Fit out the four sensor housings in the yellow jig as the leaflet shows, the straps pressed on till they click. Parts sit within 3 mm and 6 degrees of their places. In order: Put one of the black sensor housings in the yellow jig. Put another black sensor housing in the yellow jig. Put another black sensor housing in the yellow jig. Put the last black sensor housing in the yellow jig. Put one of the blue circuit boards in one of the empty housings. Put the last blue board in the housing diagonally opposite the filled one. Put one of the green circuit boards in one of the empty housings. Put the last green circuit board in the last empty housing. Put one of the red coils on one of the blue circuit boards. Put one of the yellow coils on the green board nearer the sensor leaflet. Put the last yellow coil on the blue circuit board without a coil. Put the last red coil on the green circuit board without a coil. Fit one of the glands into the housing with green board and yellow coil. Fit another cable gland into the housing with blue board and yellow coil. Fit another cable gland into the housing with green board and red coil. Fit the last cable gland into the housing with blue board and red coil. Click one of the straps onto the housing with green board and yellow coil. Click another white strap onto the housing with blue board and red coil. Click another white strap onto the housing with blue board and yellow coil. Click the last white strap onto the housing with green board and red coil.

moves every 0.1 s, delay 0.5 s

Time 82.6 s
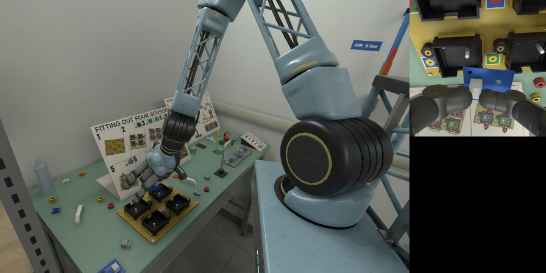C526 R463622400469592522432495427006t500482659i530595677m500511660r470594677e523450405

R473504459496517497500
R474510460496517497500
R478523466496514498500t500506496m500494497
R483533474497511499500
R491534485498506499500e469528494
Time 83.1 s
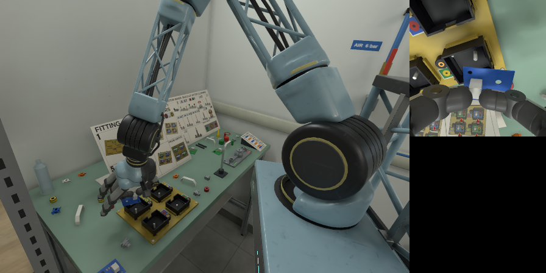C526 R450621380481595525413496451006t500482659i530595677m500511660r470595677e504451392

R497526494499502500500e479518494
R500513498
hold
hold
hold
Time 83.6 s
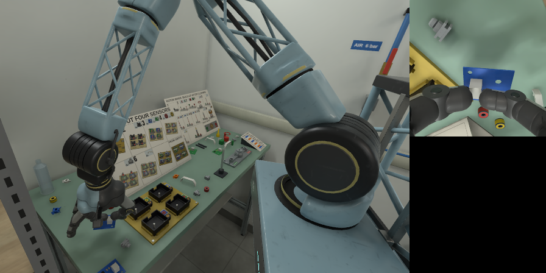C526 R437630361492597523403498477006t500482659i530595677m500512660r470595677e485464387

R500500500500500502500
R501501501500500504500
R501503500500500505500
R501505499500500504500
R501507500
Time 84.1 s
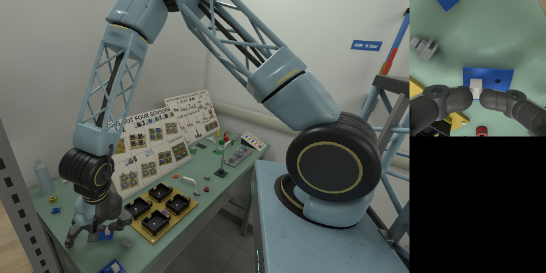C526 R436637360493597522402498478006t500482659i530595677m500512660r470595677e479469385

R500507500
R500505500
hold
hold
hold
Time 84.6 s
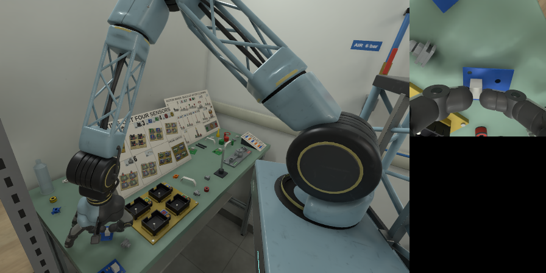C526 R436638359487597523403492479006t500482659i530595677m500512660r470595677e479469385

Rt500503498m500497498
Rt500501500m500499500
Rt500499500m500501500
hold
Rt500498500m500502500
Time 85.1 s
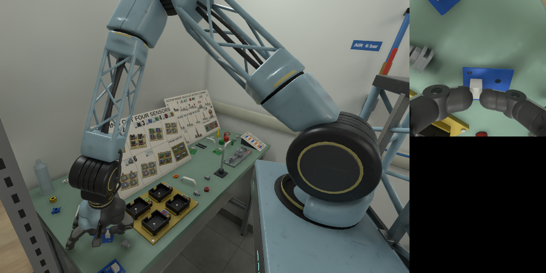C526 R436640360487596523403492478006t500482659i530595677m500512660r470595677e478471385

Rt500497500i500510495m500505500r500510495
Rt500495500i500517491m500507500r500517491
Ri500521487r500519489
Rt500498499i500518487r500516489
Ri500513490r500512491
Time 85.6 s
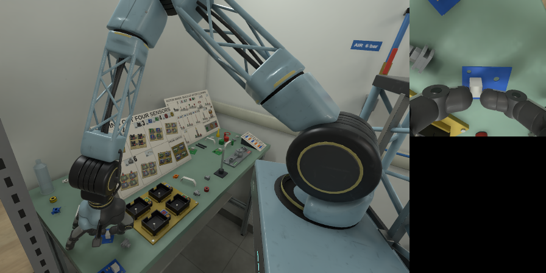C526 R436640359487596523403491478008t500482659i530595677m500513660r470595677e478471385

Ri500508493r500510492
Ri500505496
Rr500503497
hold
Rr500501499
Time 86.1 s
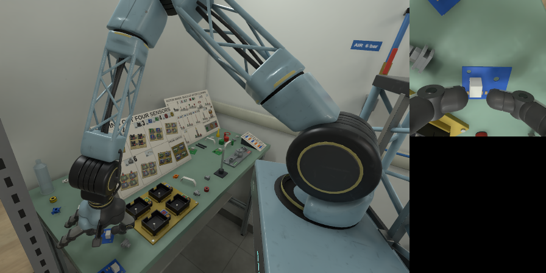C526 R436640359487596523403491478019t500478658i530618663m500520660r470616664e478471385

Rr500504496
hold
R500492500r500504496
R500480501499500500500r500504496
R500474501495500498500
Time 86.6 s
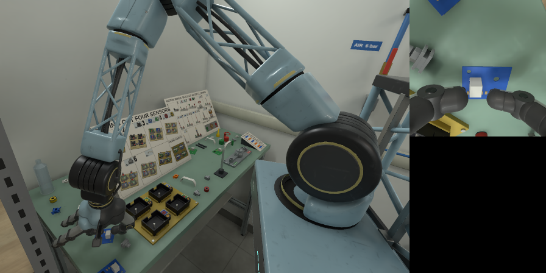C526 R436640359487596523403491478019t500478658i530625657m500520660r470621660e478471385

R500478502490501495500
R498489503487501494500
R498500503488500495500
R499505501492500497500
R499504501
hold
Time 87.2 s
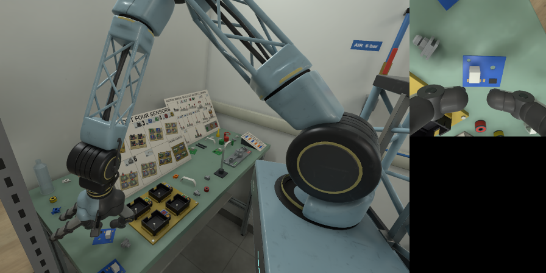C526 R437633359488598518403492479019t500478658i530625657m500520660r470622660e483464385

hold
hold
R501488500499500501500t500498500m500503499
R501479499498500502500
R502485500496500505500m500502500
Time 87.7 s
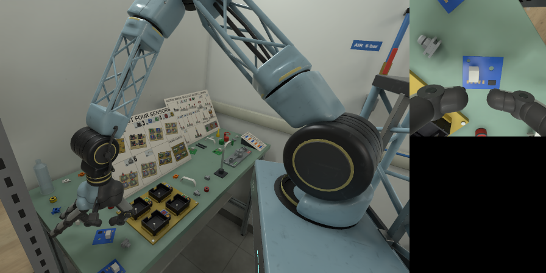C526 R436632360494600505402495480019t500478658i530625657m500520660r470622660e489466395

R502501499494500507500
R502514500494500506500
R502519499
R501514499
hold
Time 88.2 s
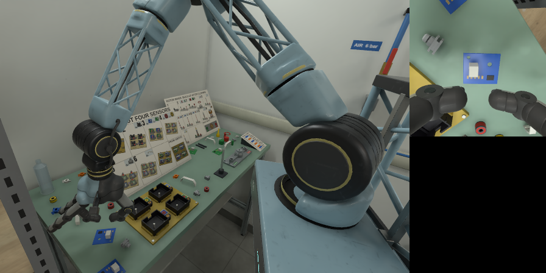C526 R436627360491600503402492480023t500476658i530625657m500522660r470622660e493463396

hold
hold
R499509501
R499517501
R500520500
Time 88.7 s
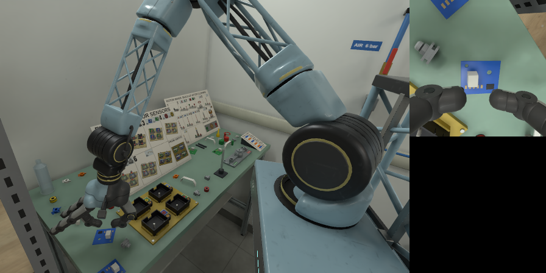C526 R437633359485599497403484481023t500476658i530625657m500523660r470622660e493464397

R500516500
R500509500
hold
R500500500
hold
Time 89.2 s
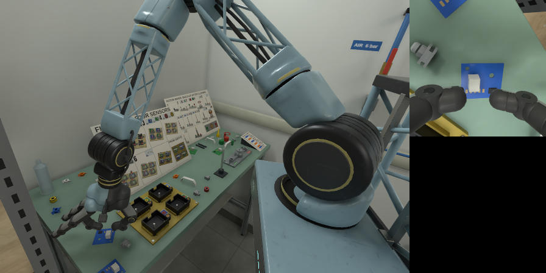C526 R437638360485599497403484481023t500476658i530625657m500523660r470622660e490467397

Rt500502500m500498500r500503497
Rt500506500m500495500
Rm500495500
Rm500495500
Rt500503500m500495500
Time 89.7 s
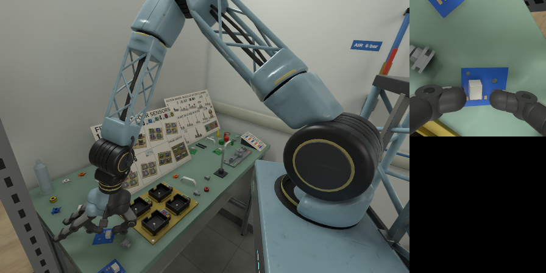C526 R436641360484599497403484481023t500476658i530625657m500523660r470622660e487470398

Rt500503500m500495500
Rt500503500m500495500
Rt500504500m500495500
Rt500499500m500499500
Rt500501499i500499501m500497498r500503497
Rt500504498i500495504m500494497r500499501
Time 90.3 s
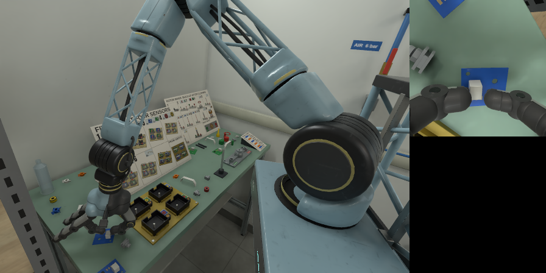C526 R436641360484599497403484481012t500481658i530625657m500516660r470621660e487470398

Rt500505498i500492507m500493497r500495504
Rt500504498i500492506r500492506
Rt500501501i500504496m500500502r500506494
R501498500t500503501i500507494m500500502r500509492
R503486502500499501500t500504501
R507475505500497502500t500501500
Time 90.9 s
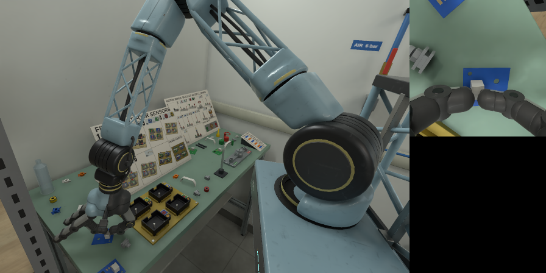C526 R436641360484599497403484481002t500484658i530623658m500510659r470620661e487470398

R519474513499492504500t500502498i500498501m500496498r500498502
R531480521498486506500i500495504r500494505
R536486527497483506500i500494505r500493506e542481518
R534490528497483504500t500502499i500493506r500492506e535483512
R525495523498486502500i500492506r500493506e517483493
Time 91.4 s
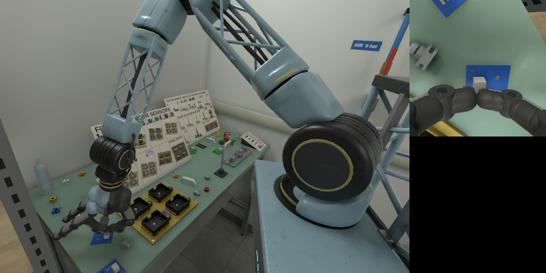C526 R437637360484599497403483480000t500488659i530625657m500508660r470624657e489468397

R516498518500489501500r500494504e496482472
R512499514501491500500e485483461
R512498515501491499500t500501499i500497502r500499500e484485463
R514498522502488499500m500497499r500499500e485489466
R517499528503484497500e487493473
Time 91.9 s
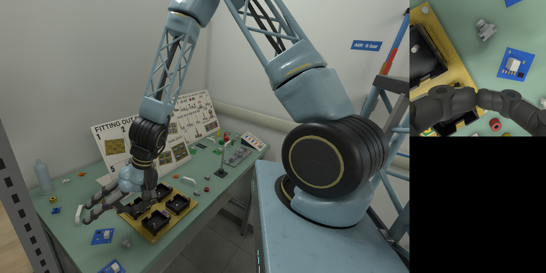C526 R453628371477597489414474457000t500488658i530617663m500507660r470616664e508456402

R518500535502483497500m500498499r500499501e489498484
R517502541502483498500e491502494
R514506547502486497500e489508501
R510509549503490496500e487512505
R507509542504493496500e487512504
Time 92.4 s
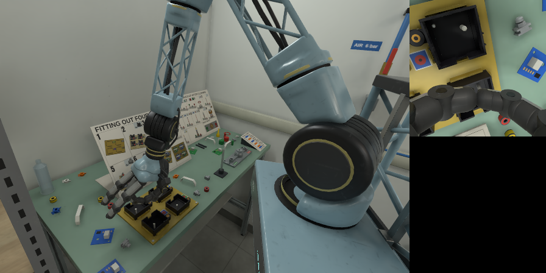C526 R460627381479597485425475439000t500487658i530611667m500507660r470611667e504449388

R505508532504496497500t500501499e488509501
R503505517e491506498
Re496502497
R500500500
R500499500501500500500
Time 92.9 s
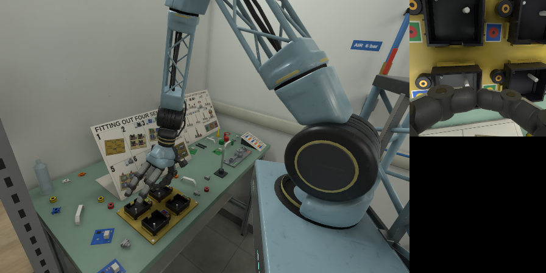C526 R469629404488598485441481421000t500487658i530611668m500507660r470611668e500451386

R500497500
R499487497501501500500t500498499i500503498m500503499r500504498
R496477493500503500500t500492500i500509493m500511500r500510493
R488476481500508499500t500488500i500513490m500515500r500512490
R480482468501513499500i500511491m500513501r500507494
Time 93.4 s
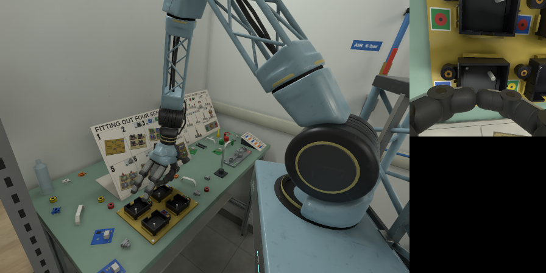C526 R470631410491599487443484419000t500487658i530611668m500507660r470611668e497453387

R475490460501516498500r500505496
R474496457501517499500r500503497e484496459
R473500458501517499500t500499500m500501500r500505496
R473501458501517499500
R474500458501517499500m500499500e489500466
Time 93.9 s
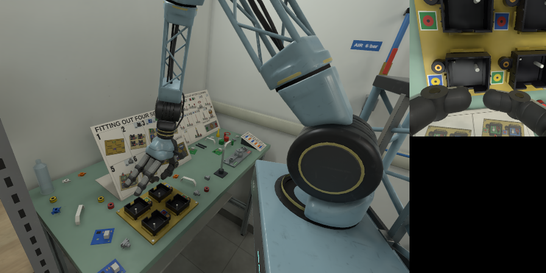C526 R466623405490599488437484424016t500479658i530621660m500518660r470619662e498448379

R474500458501517499500e492500472
R473500459501517499500e492501473
R473503459500517499500e490504472
R476514461500516499500e482512473
R480524467500513499500
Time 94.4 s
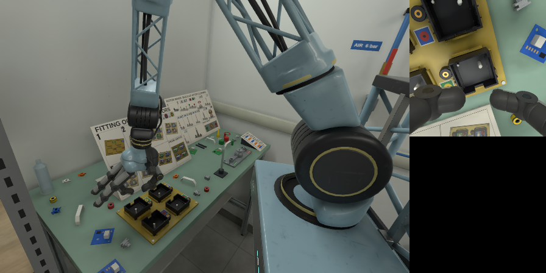C526 R452621383489599494416487448025t500475657i530625657m500523660r470624657e490445357

R487529480500508500500
R494526491500504500500
R499515499
R500505500
hold
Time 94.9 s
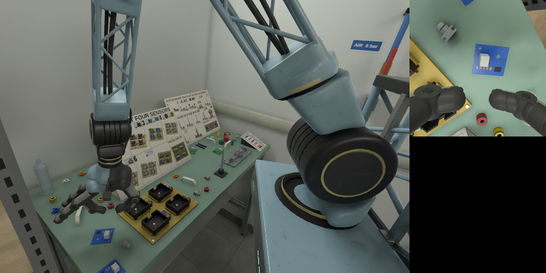C526 R438625362490599498404490476024t500475657i530625657m500522660r470624657e483448341

hold
hold
hold
R500508501
R500516502
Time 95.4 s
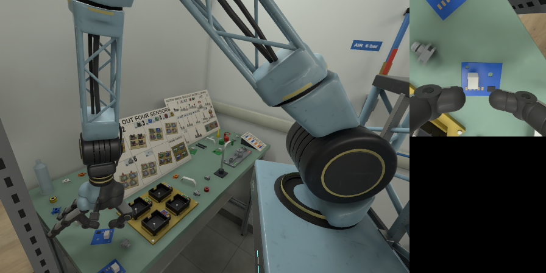C526 R435634359490600498402490481024t500475657i530625657m500522660r470624657e475456340

R500520502
R501517501
R501509500
R500503500
hold
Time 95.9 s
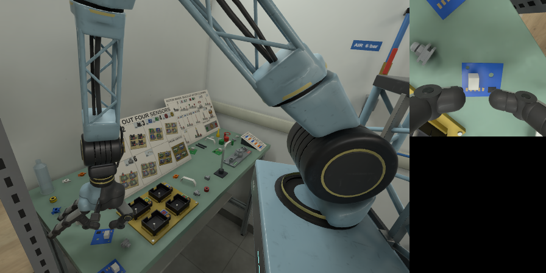C526 R435636359490599499402490481024t500475657i530625657m500522660r470624657e474456342

hold
Rt500502500m500498500
Rt500505500m500495500
Rm500495500
Rt500504500m500495500
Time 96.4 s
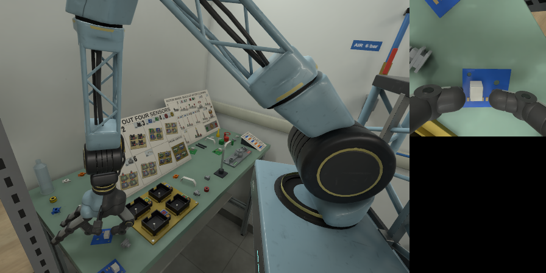C526 R435642359490599498402490481024t500475657i530625657m500522660r470624657e470461347

Rt500503500m500495500
Rt500503500m500495500
Rt500503500m500495500
Rt500504500m500495500
Rt500504500m500495500
Rt500501499i500499501m500498498r500499500
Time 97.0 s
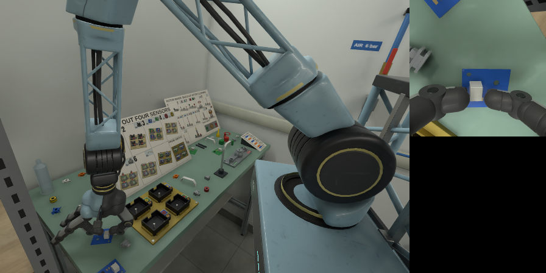C526 R435641359490599498402490481014t500479658i530625657m500517660r470624657e471461348

Rt500502498i500495504m500495497r500496504
Ri500493506r500493506
R500498500t500504498i500492506m500493497r500492506
R502486501500499500500i500492506r500492506
R506474502500497500500t500505498i500492506m500492496r500492506
R516469506500492500500i500492505r500492505
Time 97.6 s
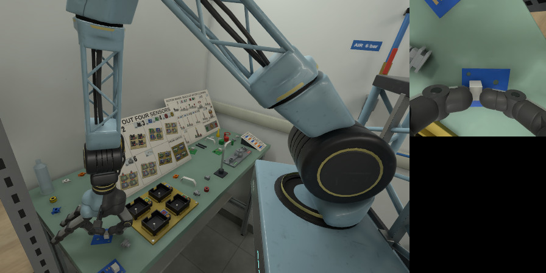C526 R435641359490599498402490481007t500482659i530625657m500512661r470624657e471461348

R526473511500486500500i500492505r500492505
R531484514500482500500i500492505r500492505
R533493514499482500500i500492504r500492505
R532499513499482500500i500492504r500492505
R533500514500482500500i500493504r500494503
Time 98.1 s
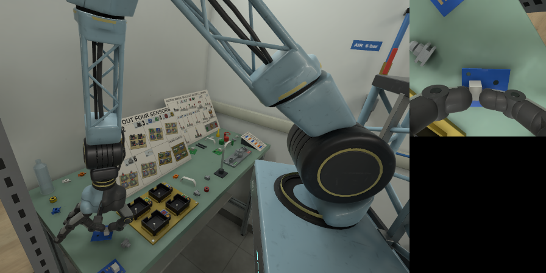C526 R436636360490599498403490479006t500482658i530614665m500512661r470614666e474457345

R533500514500482500500
R533500513500482499500t500505497i500495503r500498501
R532500514500482499500r500497501
R531501513500482500500
R525506510499486500500
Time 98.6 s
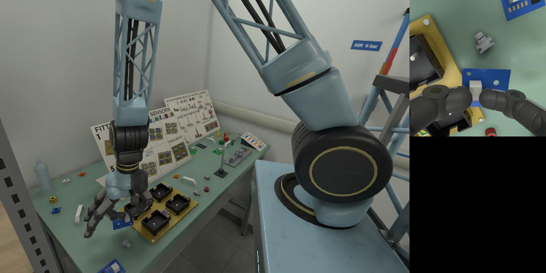C526 R451628365490599495414489451006t500482658i530601673m500512661r470601674e487448359

R517511507499491500500
R508509503500496499500
hold
hold
R499501499502500499500
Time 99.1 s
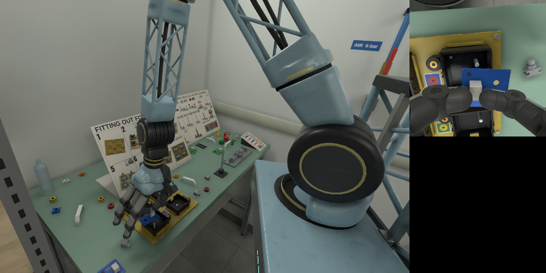C526 R469628372493599493435490425006t500482658i530595676m500512661r470595676e497446374

R498501498504500498500
R498501497504500498500
hold
hold
hold
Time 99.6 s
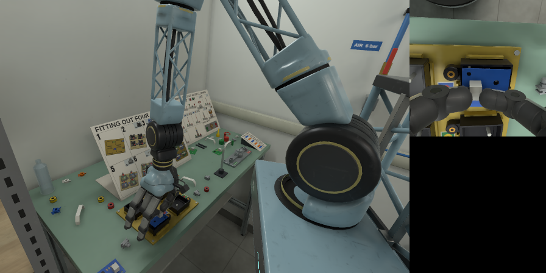C526 R473631374494599492441490420006t500482658i530595676m500512661r470595676e497448379

R499500499500499500500
R499501500
R499502501
hold
R500503500
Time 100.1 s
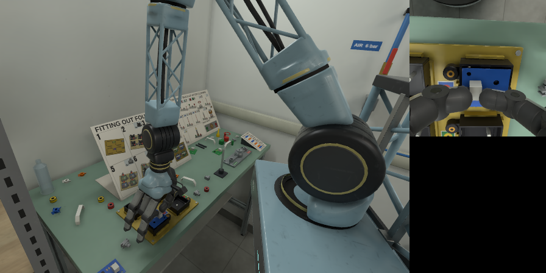C526 R473632373496600496441494419006t500482658i530595676m500512661r470595676e493448372

R500506500
R500509500
R500508500
R500505500
hold
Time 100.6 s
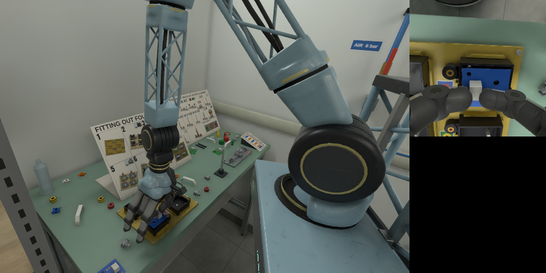C526 R472632373496600496442494419006t500482658i530595676m500512661r470595676e492449372

hold
hold
Rt500502499m500496498
Rt500500501m500499500
Rt500499500m500501500
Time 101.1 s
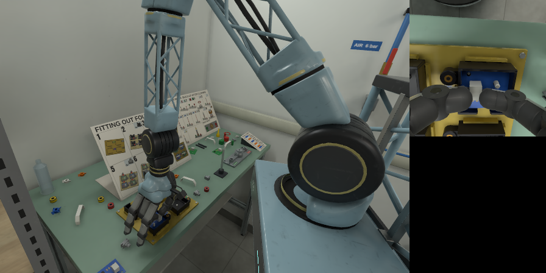C526 R473636373496600496442494419006t500482658i530595676m500512661r470595676e490452375

hold
Rt500498500m500502500
Rt500496500i500515492m500506500r500515492
Rt500495500i500519489m500508500r500517491
Rt500497499i500523485r500519488
Rt500499499i500516489r500516489
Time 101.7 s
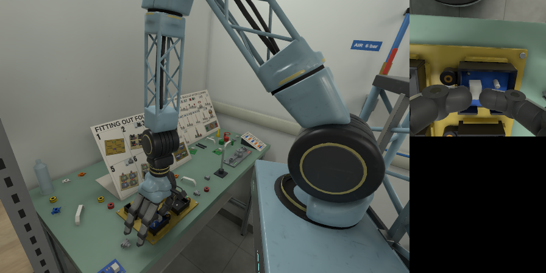C526 R473636373496600496442494419007t500482659i530595676m500512661r470595676e490452375

Ri500511492r500513490
Ri500506495m500500499
Rr500503497
Rr500504496
Ri500503497
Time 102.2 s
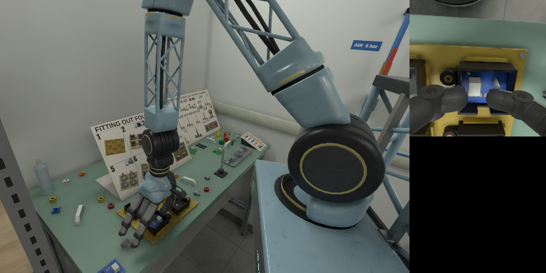C526 R473636373496600496442494419019t500477658i530616664m500520661r470613666e490452375

hold
R499493499t500498500m500503500
R498481497
R494476487499499500500
R488479472499499502500
R481487460498498503500
R479494455498498503500
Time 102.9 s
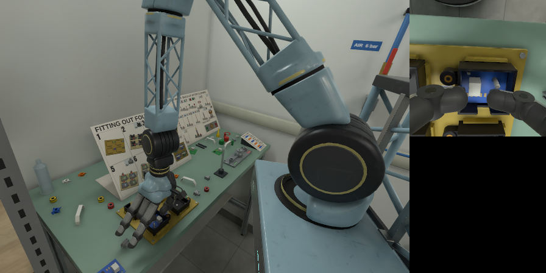C526 R473636373496600496442494419019t500477657i530622659m500520660r470621660e490452375

R478499455498498503500
R478501454498497504500
R479502455498497504500
R480505456498498504500
R483511464498498503500
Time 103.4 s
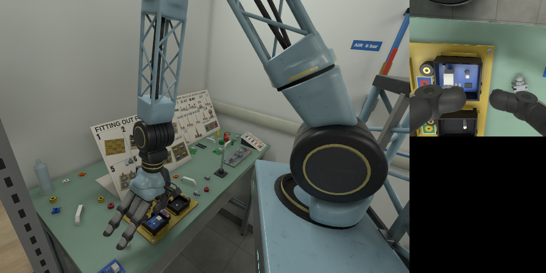C526 R467626363493600494443492418024t500475658i530622659m500523660r470621660e494444364

R489518479
R495517491e484518514
R499509498499500501500e492511515
hold
R501501500
